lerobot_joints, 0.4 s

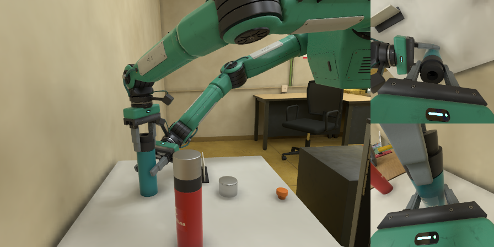R joints 68 -9 -120 41 -131 -19 -141, 707 251 84, 35 88 -33, 93 -37 0, 57. L joints 87 33 -106 73 92 -72 -164, 705 244 165, 0 -1 -100, 39 92 0, 57. Torso joints 753. Camera 439 885 388, 20 -95 -23, -98 -20 -4
{"right_j1.pos": 68.3, "right_j2.pos": -8.9, "right_j3.pos": -120.2, "right_j4.pos": 40.8, "right_j5.pos": -130.5, "right_j6.pos": -18.9, "right_j7.pos": -140.8, "right_grip.pos": 52, "left_j1.pos": 86.6, "left_j2.pos": 33.3, "left_j3.pos": -105.6, "left_j4.pos": 72.8, "left_j5.pos": 92.4, "left_j6.pos": -72.0, "left_j7.pos": -163.6, "left_grip.pos": 51, "t1.pos": 753.0}

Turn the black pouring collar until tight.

{"right_j1.pos": 68.4, "right_j2.pos": -9.0, "right_j3.pos": -120.6, "right_j4.pos": 40.6, "right_j5.pos": -130.5, "right_j6.pos": -18.9, "right_j7.pos": -140.1, "right_grip.pos": 36, "left_j1.pos": 86.7, "left_j2.pos": 33.2, "left_j3.pos": -105.8, "left_j4.pos": 73.0, "left_j5.pos": 92.0, "left_j6.pos": -72.1, "left_j7.pos": -163.5, "left_grip.pos": 63, "t1.pos": 752.7}
